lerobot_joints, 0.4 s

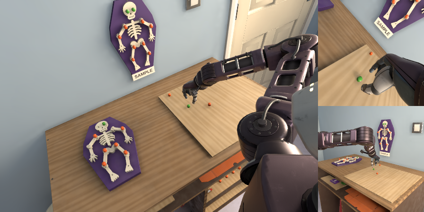R joints 74 127 -97 119 55 -42 57, 222 -551 56, 0 0 -100, 70 -72 0, 22, tips 13 15 105, 13 63 105, 6 36 63, -8 34 56, -18 33 50. Torso joints 603. Base. Camera 219 83 640, 17 -70 -69, -99 -11 -13
{"j1.pos": 74.2, "j2.pos": 126.9, "j3.pos": -97.5, "j4.pos": 119.1, "j5.pos": 55.4, "j6.pos": -42.2, "j7.pos": 57.5, "grip.pos": 27, "thumb_x.pos": 12.7, "thumb_y.pos": 15.4, "thumb_z.pos": 104.8, "index_x.pos": 12.6, "index_y.pos": 63.4, "index_z.pos": 105.3, "middle_x.pos": 5.5, "middle_y.pos": 36.4, "middle_z.pos": 62.5, "ring_x.pos": -8.1, "ring_y.pos": 33.8, "ring_z.pos": 55.5, "little_x.pos": -18.2, "little_y.pos": 32.9, "little_z.pos": 49.6, "t1.pos": 602.6, "forward.pos": 0.0, "left.pos": 0.0, "turn_left.pos": 0.0}

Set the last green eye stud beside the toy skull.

{"j1.pos": 75.7, "j2.pos": 126.1, "j3.pos": -99.4, "j4.pos": 119.4, "j5.pos": 52.0, "j6.pos": -42.7, "j7.pos": 60.5, "grip.pos": 21, "thumb_x.pos": 12.7, "thumb_y.pos": 21.4, "thumb_z.pos": 104.9, "index_x.pos": 12.6, "index_y.pos": 58.4, "index_z.pos": 105.3, "middle_x.pos": 5.5, "middle_y.pos": 36.4, "middle_z.pos": 61.8, "ring_x.pos": -8.2, "ring_y.pos": 33.8, "ring_z.pos": 54.7, "little_x.pos": -18.1, "little_y.pos": 32.9, "little_z.pos": 49.6, "t1.pos": 602.5, "forward.pos": 0.0, "left.pos": 0.0, "turn_left.pos": 0.0}
